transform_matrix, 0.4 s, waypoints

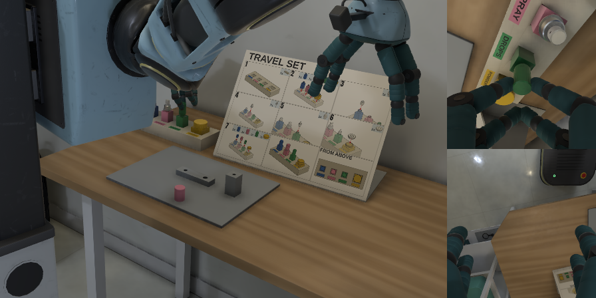R 259 -398 1137, 0 0 -100, 0 100 0, 112, tips 19 -66 131, 19 66 131, -19 66 131, -19 -66 131. L 555 313 867, 18 -23 -96, 78 63 0, 13, tips 19 15 129, 19 -14 130, -19 -5 128, -19 4 128. Base. Camera -348 -750 1350, 64 65 -41, 73 -68 6
right matrix: -1.000 0.000 -0.002 0.259 0.000 1.000 0.002 -0.398 0.002 0.002 -1.000 1.137; gripper: 0.112; thumb: 0.019 -0.066 0.131; index: 0.019 0.066 0.131; middle: -0.019 0.066 0.131; ring: -0.019 -0.066 0.131
left matrix: -0.604 0.777 0.179 0.555 0.743 0.630 -0.226 0.313 -0.288 -0.003 -0.958 0.867; gripper: 0.013; thumb: 0.019 0.015 0.129; index: 0.019 -0.014 0.130; middle: -0.019 -0.005 0.128; ring: -0.019 0.004 0.128
base: 0.000 0.000 0.000

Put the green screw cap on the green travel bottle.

right matrix: -1.000 0.000 -0.001 0.259 0.000 1.000 0.001 -0.397 0.001 0.001 -1.000 1.137
left matrix: 0.253 0.964 -0.082 0.541 0.922 -0.266 -0.282 0.312 -0.294 -0.005 -0.956 0.865; gripper: 0.000; thumb: 0.019 -0.009 0.117; index: 0.019 0.025 0.102; middle: -0.019 0.026 0.104; ring: -0.019 -0.027 0.104
